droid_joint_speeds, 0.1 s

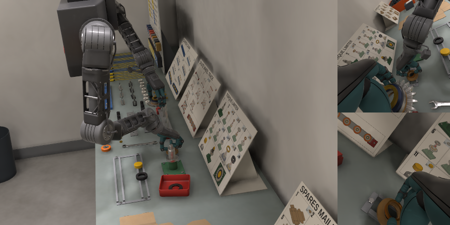R joints -12 11 -52 94 -37 -58 64, 295 2 18, 0 -1 -100, 100 5 0, 20, tips 17 22 106, 17 71 107, 6 44 66, -10 42 59. L joints 62 77 -115 136 30 -25 18, 261 177 198, 1 -1 -100, -43 90 -1, 82, tips 15 2 125, 23 -95 125, 6 -96 126, -10 -43 56. Torso joints 613. Camera 85 -1766 1024, 11 90 -41, 98 -16 -9

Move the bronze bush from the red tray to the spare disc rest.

[0.02, -0.03, 0.00, -0.11, -0.03, 0.07, 0.05, 0.83, 0.000, 0.000, 0.000, 0.000, 0.000, 0.000, 0.000, 0.000, 0.000, 0.000, 0.000, 0.000, 0.00, 0.00, 0.00, 0.00, 0.00, 0.00, 0.00, 0.30, 0.000, 0.000, 0.000, 0.000, 0.000, 0.000, 0.000, 0.000, 0.000, 0.000, 0.000, 0.000, 0.000]
